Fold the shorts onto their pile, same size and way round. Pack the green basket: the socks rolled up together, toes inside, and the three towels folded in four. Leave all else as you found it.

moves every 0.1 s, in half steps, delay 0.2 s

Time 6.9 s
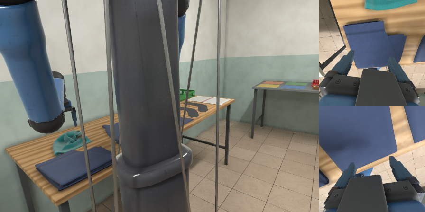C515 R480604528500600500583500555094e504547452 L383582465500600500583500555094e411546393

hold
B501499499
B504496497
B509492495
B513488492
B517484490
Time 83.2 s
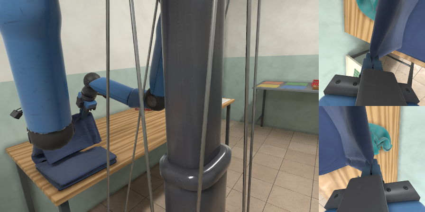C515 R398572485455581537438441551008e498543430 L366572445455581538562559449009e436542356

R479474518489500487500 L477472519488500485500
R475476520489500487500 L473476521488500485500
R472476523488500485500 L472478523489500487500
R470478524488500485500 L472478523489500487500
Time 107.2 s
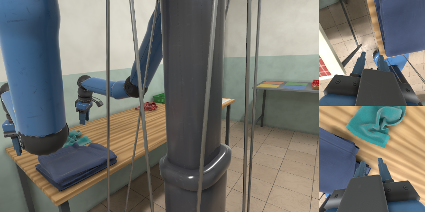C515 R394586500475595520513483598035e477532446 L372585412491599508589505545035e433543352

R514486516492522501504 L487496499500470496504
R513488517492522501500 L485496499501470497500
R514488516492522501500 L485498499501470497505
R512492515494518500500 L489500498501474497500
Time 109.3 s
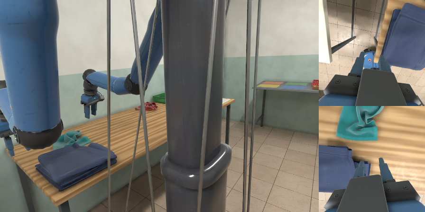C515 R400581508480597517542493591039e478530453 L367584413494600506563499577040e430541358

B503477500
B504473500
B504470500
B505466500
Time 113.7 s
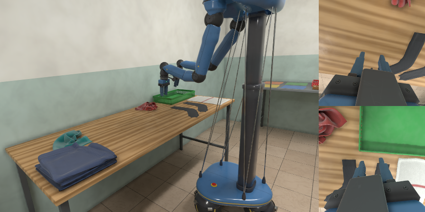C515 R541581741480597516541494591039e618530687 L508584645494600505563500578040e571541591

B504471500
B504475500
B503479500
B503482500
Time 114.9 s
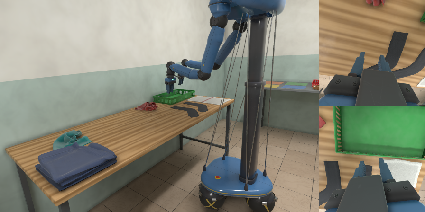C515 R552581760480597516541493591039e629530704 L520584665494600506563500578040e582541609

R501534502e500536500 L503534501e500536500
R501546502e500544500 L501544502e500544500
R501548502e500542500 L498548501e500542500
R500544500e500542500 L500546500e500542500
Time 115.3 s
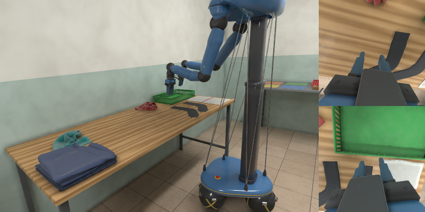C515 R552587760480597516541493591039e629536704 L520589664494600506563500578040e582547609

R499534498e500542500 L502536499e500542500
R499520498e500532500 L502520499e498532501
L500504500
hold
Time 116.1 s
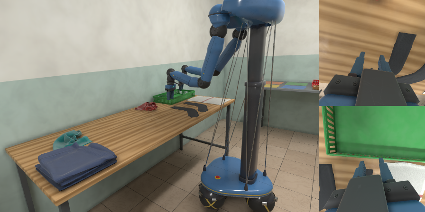C515 R552596760480597516541493591039e629545704 L520599665494600506563500578040e582556609

R507500495 L520500501500506500500
R512500491497502499500 L538500505498512501500
R516502486497504499500 L556500507498516501500
R519504482497504499500 L567502507499520503500
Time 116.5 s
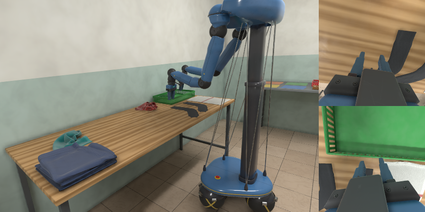C515 R553596759480597516542494591039e630546704 L524599665494600505567500574040e584557608

R522506479497504497500 L576504508499524503500
R523508476494506496500 L582506508498526501500
R521510477495506498500 L581508506498526501500
R521512477497506497500 L577508507497526499500
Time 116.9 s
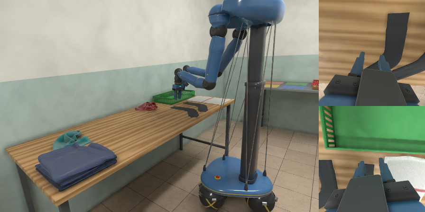C515 R558598755483598514545496589039e633548701 L540600667493600505579502562040e593559603

R521514477496508495500 L576510508497526499500
R519516478494508496500 L573510507498526501500
R519516478494508496500 L570512504497528499500
R519516478494508496500 L565512503497528499500
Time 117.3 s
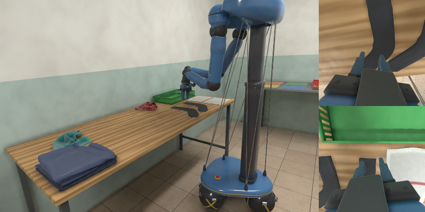C515 R563601750486598511550497587039e636551698 L557602669493600505589504544040e598560597

R519518476496508495500 L563514504497526499500
R519520476496508495500 L563516504499526498500
R517522477494508496500 L561520503499528498500
R517528477493508494500 L558526502497528497500
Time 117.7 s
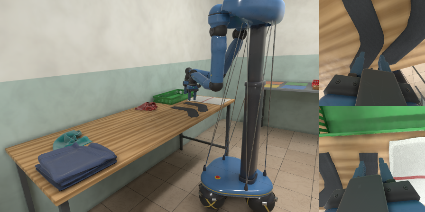C515 R566604745490599509555498584039e638552696 L570604670494600504596504527040e600560594

R517532477493510494500 L556530501497528497500
R514534475493512494500 L554534501497530497500
R514538475493512494500 L553538499497530497500
R512536476495510493500 L547538500496526495500
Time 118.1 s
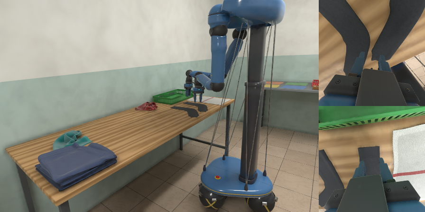C515 R570612739495600504561500579039e641553694 L584612670497600502600503502040e601560590

R509532479496508495500 L538534499496522495500
R507524485496506495500 L527526498499518496500
R505516490497506497500 L517516500499512498500
R502508495 L511508500499506498500
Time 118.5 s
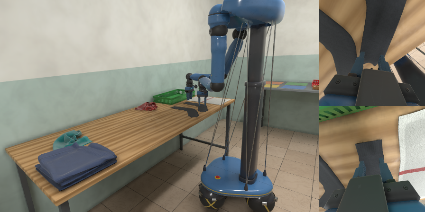C515 R573618735499600501566500575039e641554693 L592619670499600500599501486040e601560590

L504502500500502500500
hold
hold
R500504500 L499504498
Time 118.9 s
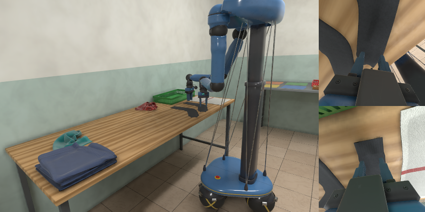C515 R573620734500600500568500574039e641554693 L594620670500600500598500482040e601560590

R500508500 L499510498
R500514500 L499514498
R499518498 L499516498
R499522498 L499522498
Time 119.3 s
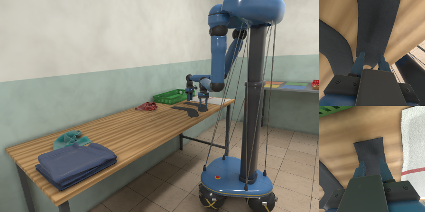C515 R573621734500600500568500574039e641554693 L594622670500600500598500482040e601560590

R499524498 L499524496
R499520498 L499520496
R500516500 L499518498
R500512500 L499512498
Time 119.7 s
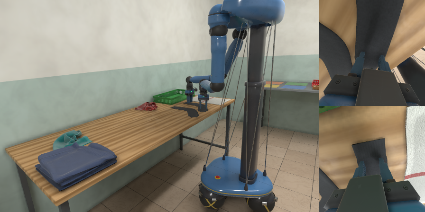C515 R573627734500600500568500574039e640553693 L594627669500600500598500482040e601560590

R500508500 L500508500
hold
hold
hold
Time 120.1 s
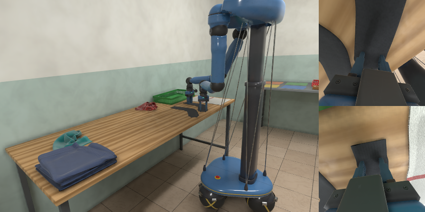C515 R573628734500600500568500574039e640553693 L594628669500600500598500482040e601560590

R500504500499500498493 L499506498499500498492
hold
hold
hold
hold
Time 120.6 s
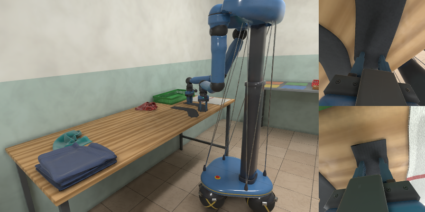C515 R573628734500600500568500574032e639553693 L594628669500600500598500482034e601560590

hold
R500504500500500500495 L500506500500500500495
hold
R500504500500500500494 L499506498498500501493
hold
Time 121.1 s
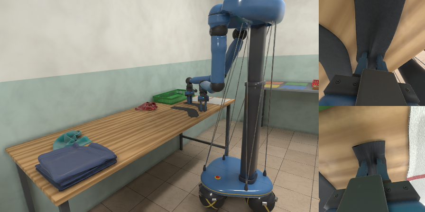C515 R573628734500600500568500574027e639553693 L594628669500600500598500482028e601560590

R500504500500500500494 L499506498500500500495
hold
R502504499500500500494 L501506497499500498494
hold
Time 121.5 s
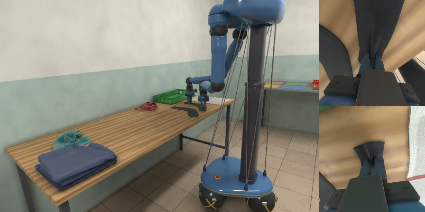C515 R573628734500600500568500574016e639553693 L594628669500600500598500482016e601560590

hold
R503504501499500498497 L499506498498500501497
R503504501499500498497 L499506498498500501497
R500504500
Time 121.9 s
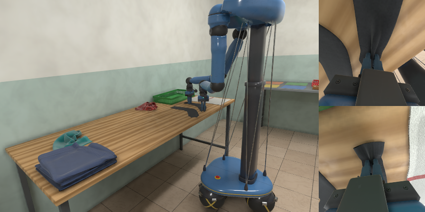C515 R573628734500600501568500574010e640553693 L594628669500600500598500482010e601560590

L500506500500500500495
hold
hold
hold
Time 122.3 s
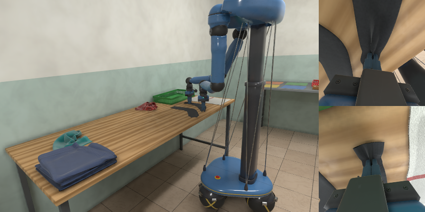C515 R573628734500600500568499574006e639553693 L594628669500600500598500482003e601560590

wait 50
R500496500 L499498498
R499484498 L499486496502500499500
R497470497498500501495 L498470494504500500500
R496458495 L497458493506500500500
R494452489500498500500 L497454491506498500500
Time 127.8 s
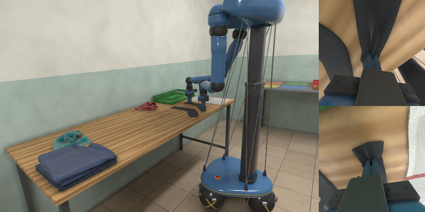C515 R573627734501600500568499574005e640553693 L594627669500600501598500482003e602560589

R491452486 L493454488507498502500
R486460486500498500500 L491458486505498502500
R484466485500496500500 L490464485504498500500
R482470481 L487470483504498500500
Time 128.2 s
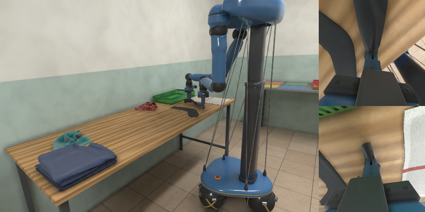C515 R571616732500600500567500574004e640553692 L592616666499600507599502483003e602560583

R479472478500496500500 L486472480505496502500
R475474473500496500500 L485474476505496502500
R472474470500496500500 L481476473505496502500
R468476465500496500500 L479478472504494500500
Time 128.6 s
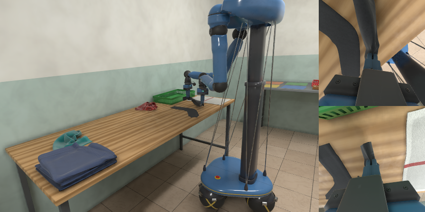C515 R567610728500600500565500576004e638553691 L590610663499600510599503485003e603559579

R465480462500494500500 L476480469504494500500
R461484459500494500500 L474484465505494502500
R459486458500494500500 L474488465505494502500
R464492460500494500500 L475492467503496501500
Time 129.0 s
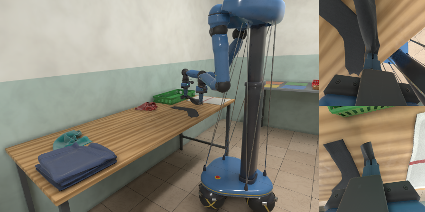C515 R559604719500600500562500578004e632551689 L585604656497599514599504489003e608557570

R468494467 L479494472503496501500
R478498476498496501500 L484498480
R486498486 L491500488501498502500
R493500494 L496500495
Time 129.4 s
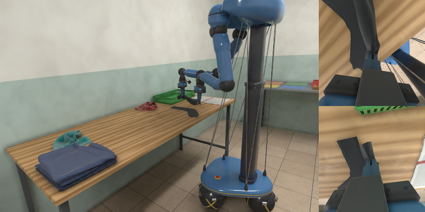C515 R551603711500600500559499580004e627549688 L579603649496599517600505493003e612555565

L499500498500498500500
hold
hold
hold
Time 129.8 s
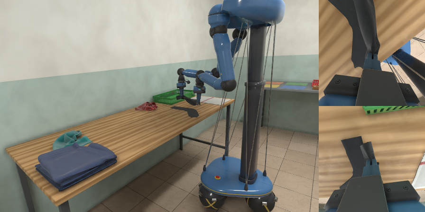C515 R550603710500600500559500581004e627548688 L579603648496598517600506494003e613555565

hold
hold
hold
hold
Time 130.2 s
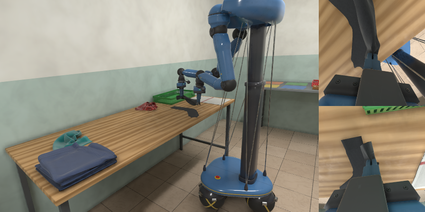C515 R550603710500600500559500581004e627548688 L579603648496598517600505494003e613555565

L500498500
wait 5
R499504498 L499506498498500501500
R497510497 L496512495
R495518493 L493518494496500500500
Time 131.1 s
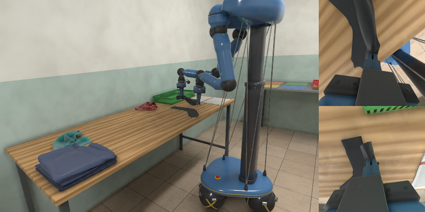C515 R550603710500600500559500581004e627548688 L579603648496598517600505494003e613555565

R492524490 L492524490494500500500
R489528489 L491528486494500500500
R489528487501500502500 L488528485493500498500
R487528483503500503500 L487528483495498498500
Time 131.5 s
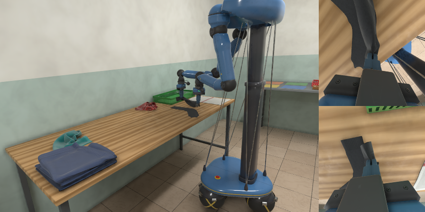C515 R549607708500600500559500581004e626548687 L577607646496599513600505493003e613555566

R485528482503500503500 L486528480495498498500
R484528480504498505500 L485528478494500500500
R484526480504498505500 L484528480494500500500
R484528480504500505500 L484528480495500498500
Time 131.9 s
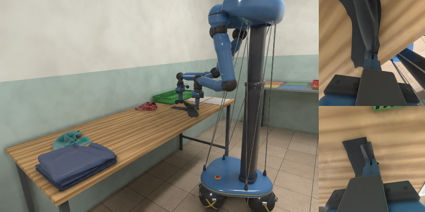C515 R546613705499600501559500581004e624547686 L575613642498600509600503494003e615556567

R484528480504500505500 L484526480495500498500
R484528480502500506500 L484528480493500498500
R484526480502500506500 L485528482494500500500
R487522483503500503500 L487524483496500500500
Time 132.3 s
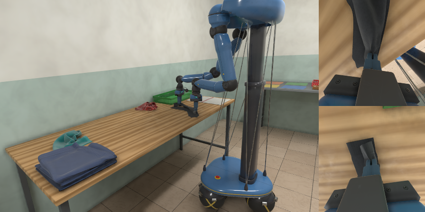C515 R542620700495600504558499581004e622546683 L571620637499600504600501493003e617556570

R489518487503500503500 L491518486
R493512492 L494512489497500499500
R496508495 L495508493
L497504499498500501500
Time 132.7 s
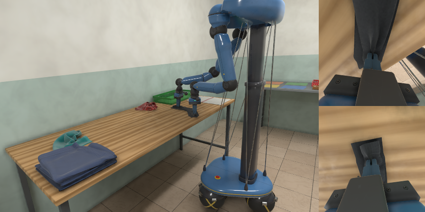C515 R539625696492600506559499581004e620545682 L568625634500600501600500493003e617556571

hold
hold
hold
hold
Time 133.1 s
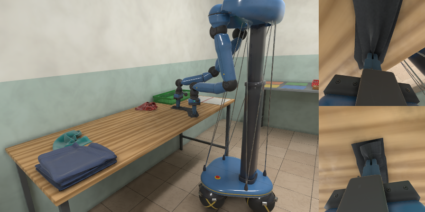C515 R539626696492599506559499581004e619545682 L567626634500600500600500493003e617556572

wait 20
R500504500500500500510 L500506500500500500510
R500508500500500500519 L500510500500500500519
R500506500 L500506500
hold
